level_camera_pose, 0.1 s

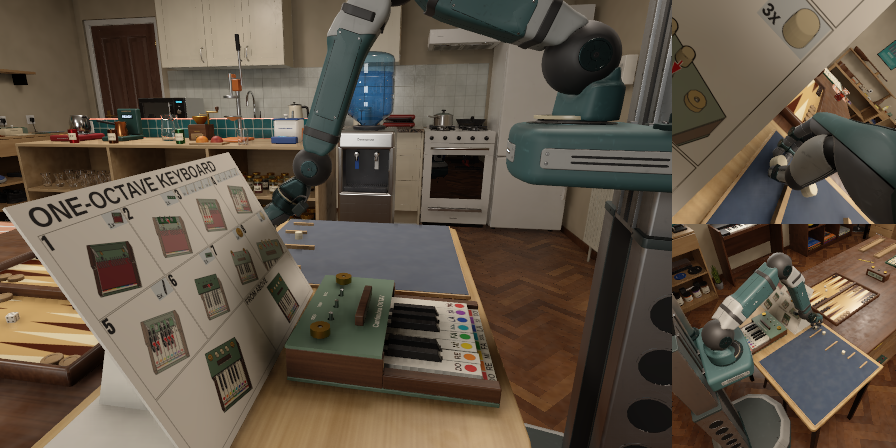R -161 317 781, 0 100 0, -99 0 12, 11, tips 16 34 124, 24 60 125, 7 61 126. Base. Camera 341, 0 28 96, 100 1 0
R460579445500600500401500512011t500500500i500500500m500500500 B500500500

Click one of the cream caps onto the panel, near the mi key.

R460577445500600500401500512000t500518493i499492497m499489495
